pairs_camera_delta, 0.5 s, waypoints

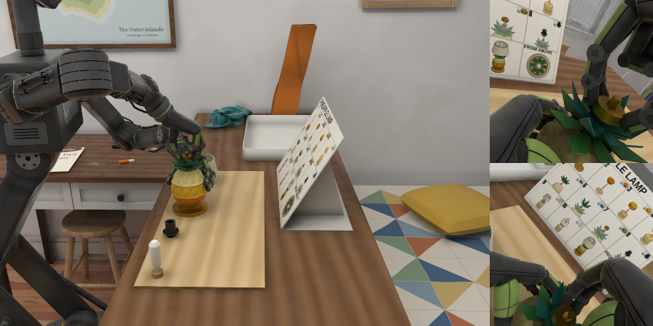R -161 -22 1312, 1 92 38, 96 -12 27, 21, tips 14 28 124, 24 65 125, 6 63 125, -10 41 62, -21 40 56. L -159 54 1344, -12 76 -63, -99 -4 14, 92, tips 15 8 124, 21 -97 125, 4 -100 125, -12 -99 121, -28 -93 107. Base. Camera 650, -1 -93 -38

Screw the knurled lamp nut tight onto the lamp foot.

R: position x=+0 y=+1 z=-1 rotation rx=+0.7 ry=+61.2 rz=+25.0 grip=-16 thumb thumb_x=+3 thumb_y=+17 thumb_z=-5 index index_x=-1 index_y=-8 index_z=-2 middle middle_x=-1 middle_y=-7 middle_z=-3 ring ring_x=+0 ring_y=+0 ring_z=-4 little little_x=+0 little_y=+0 little_z=-3 | L: position x=-1 y=+1 z=+1 rotation rx=+0.0 ry=+0.0 rz=+0.2 grip=-15 thumb thumb_x=-1 thumb_y=-29 thumb_z=+4 index index_x=-2 index_y=+21 index_z=+1 middle middle_x=+1 middle_y=+12 middle_z=+1 ring ring_x=+1 ring_y=+8 ring_z=+1 little little_x=+0 little_y=+0 little_z=+0 | base forward=+0 left=+0 turn_left=+0.0
